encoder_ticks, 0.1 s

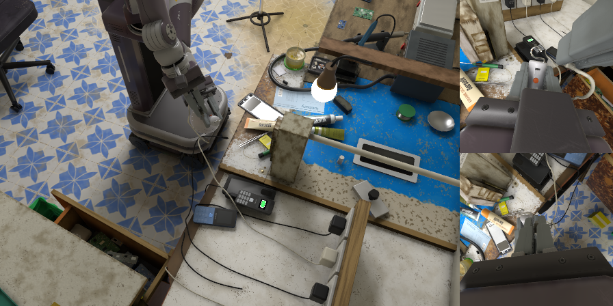R joints 50 11 14 110 39 26 138, 388 -488 948, 48 -14 -87, -60 -78 -20, 10. L joints -70 63 22 35 -102 29 113, 415 -465 887, 73 -59 -35, -64 -77 -4, 28. Torso joints 596. Camera 702 -1070 1771, -19 50 -85, 93 37 1
2619,2168,2204,3295,2493,2343,3614,10,1254,2763,2302,2442,889,2381,3333,28,596

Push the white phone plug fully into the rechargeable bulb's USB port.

2594,2171,2199,3303,2422,2341,3730,0,1247,2790,2311,2407,811,2409,3323,18,597
